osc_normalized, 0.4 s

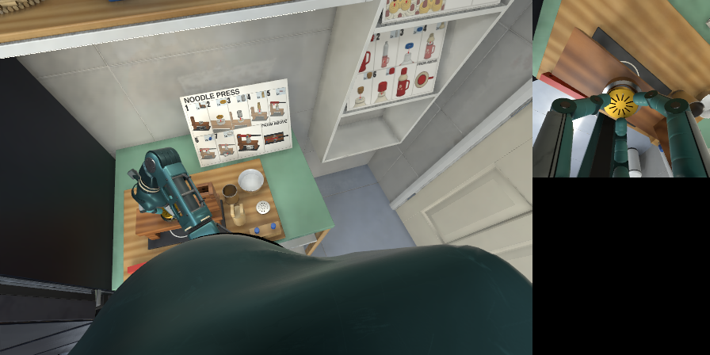R 494 119 177, 0 0 -100, -11 -99 0, 40, tips 0 -26 150, 25 14 151, -25 15 151. Base. Camera 90 -30 890, 44 -22 -87, -45 -89 0

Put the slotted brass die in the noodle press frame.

[-0.003, -0.025, -0.023, 0.006, -0.018, -0.014, 0.67, 0.000, 0.000, 0.000, 0.000, 0.000, 0.000, 0.000, 0.000, 0.000, 0.000, 0.000, 0.000]
